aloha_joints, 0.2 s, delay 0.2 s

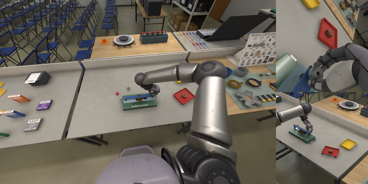R joints 110 30 50 101 86 91 -25, 476 -169 904, 0 0 -100, 1 -100 0, 18, tips 12 23 104, 20 53 105, 5 53 105, -8 35 48. Torso joints 789. Base. Head -8 55. Camera 123 -10 1451, 57 -8 -82, -14 -99 0
[1.914, 0.521, 0.866, 1.759, 1.504, 1.590, -0.433, 0.22, 0.012, 0.023, 0.104, 0.020, 0.053, 0.105, 0.005, 0.053, 0.105, -0.008, 0.035, 0.048, 0.789, 0.000, 0.000, 0.000, -0.138, 0.960]

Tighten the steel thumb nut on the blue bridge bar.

[1.769, 0.458, 0.958, 1.302, 2.012, 1.768, 0.150, 0.04, 0.014, 0.040, 0.099, 0.019, 0.048, 0.103, 0.005, 0.045, 0.102, -0.008, 0.036, 0.047, 0.789, 0.000, 0.000, 0.000, -0.137, 0.958]
